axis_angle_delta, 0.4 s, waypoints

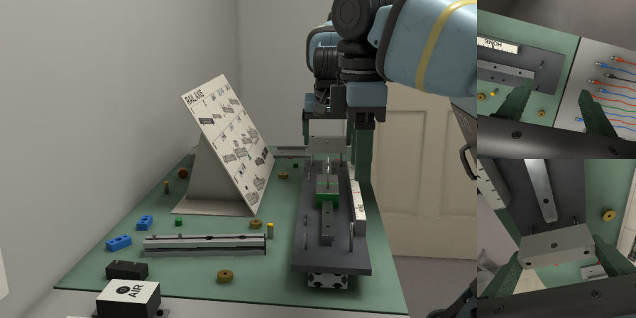R 409 -111 980, 0 -34 -94, 100 0 0, 92. L 369 380 1067, 0 0 -100, -1 100 0, 65. Base. Camera 426 1033 1268, 17 -94 -28, -98 -17 -3

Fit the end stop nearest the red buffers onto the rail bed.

right position: 0.0 0.0 -0.5; rotation: 0.92 -0.08 -0.39 0.3; gripper: 8.2
left position: 0.0 0.0 0.0
base: 0.0 0.0 0.0
